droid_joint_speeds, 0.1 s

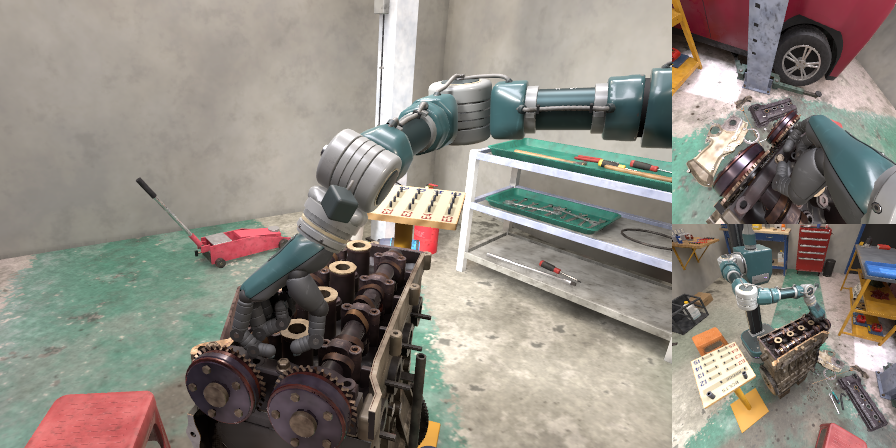R joints 85 12 -93 91 62 -62 75, 530 182 770, -20 21 -96, 95 30 -14, 8, tips 17 31 107, 18 61 108, 6 45 63, -10 43 57, -22 41 51. Torso joints 522. Base. Camera 340 568 1102, 30 -88 -37, -95 -32 1

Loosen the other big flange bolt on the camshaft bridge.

[0.13, -0.07, 0.06, -0.13, -0.20, -0.27, 1.09, 0.90, 0.010, 0.013, -0.001, 0.000, 0.000, 0.000, 0.000, 0.000, 0.000, 0.001, -0.016, 0.047, -0.001, 0.008, 0.022, -0.036, 0.000, 0.000, 0.00]
